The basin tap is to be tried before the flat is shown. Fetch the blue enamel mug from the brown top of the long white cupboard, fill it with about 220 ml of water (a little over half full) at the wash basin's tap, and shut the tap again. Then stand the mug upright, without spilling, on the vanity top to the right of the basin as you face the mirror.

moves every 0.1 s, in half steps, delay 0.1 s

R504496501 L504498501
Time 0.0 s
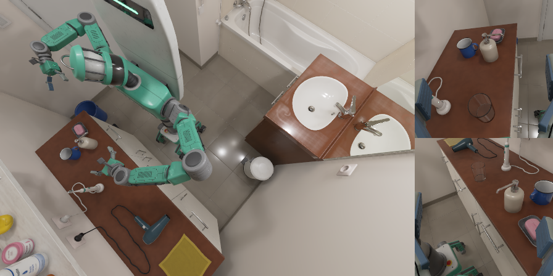C577 R278694376536530412409531474116e302697494 L363689266415535540545506589116e491651256

R500502490498500501500
R494508472493500504500
R486518445486502509500
R479526423478502513500
R474532410476504515500
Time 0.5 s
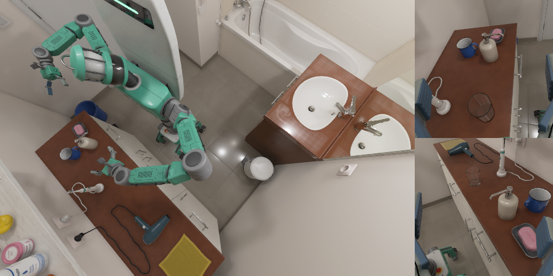C577 R275698367534525410407525472116e297698491 L363690266415535540545506589116e491651257

R471534405476504515500
R473536405480506516500
R473538405482508514500
R474538403487508513500
R474538403490508514500
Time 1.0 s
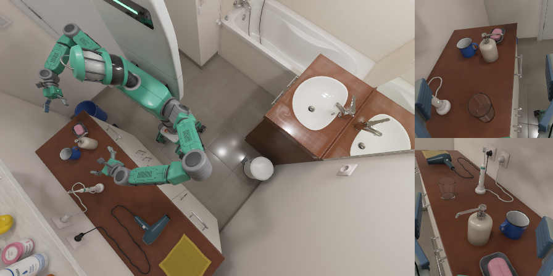C577 R267708342529511405404508472116e279701476 L363690266415535540545506589116e491651257

R474538403495510513500
R473540405502514511500
R473542405512516509500 L504496501
R475546406521518507500
R480538419524518504500
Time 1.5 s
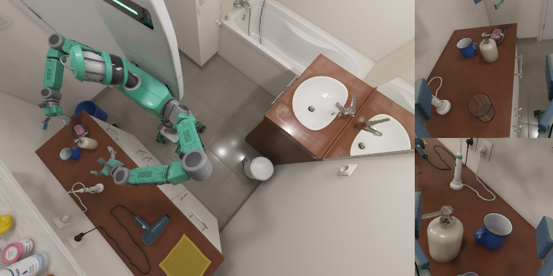C577 R260720316518516403402499482116e262699454 L363690266415535540545506589116e491651257

R486528439524518502500
R486522454524518502500
R487522458527516500500
R487524458532518497500
R487524458535518498500
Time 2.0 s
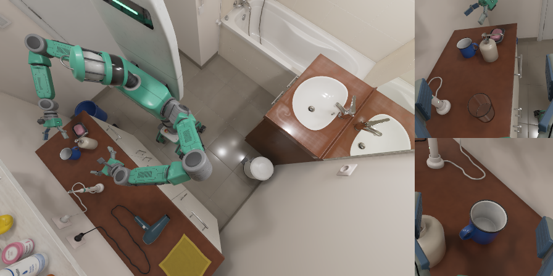C577 R255729300504538408400501496116e257678431 L363689266415535540545506589116e491650257

R489522458535518498500
R491524459535518498500
R491524459535518498500
R491526459533518498500
R493530461531516499500
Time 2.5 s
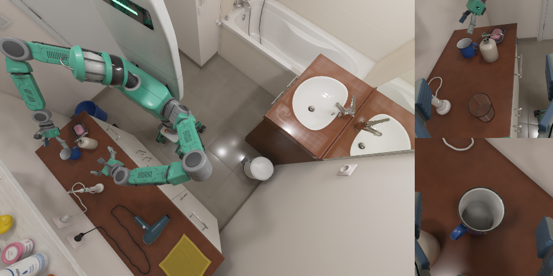C577 R251736289491566425401502513116e268650399 L363690266415535540545506589116e491650257

R496534472523512499500
R499536487512506501500
R500526500
hold
R501498504500500500500
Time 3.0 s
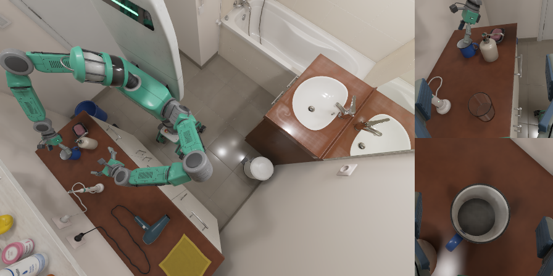C577 R250744283486575436402500520116e278646378 L363690265415535540545506589116e491650257

hold
hold
R500508500
R499522498
R497540497
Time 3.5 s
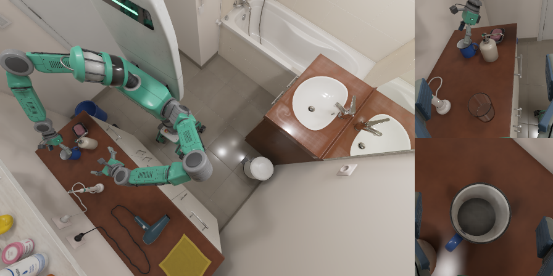C577 R250746283486576436402500520116e278646377 L363689266415535540545506589116e491650257

R498552493
R498556493
R498552493
R501540496
R500528498
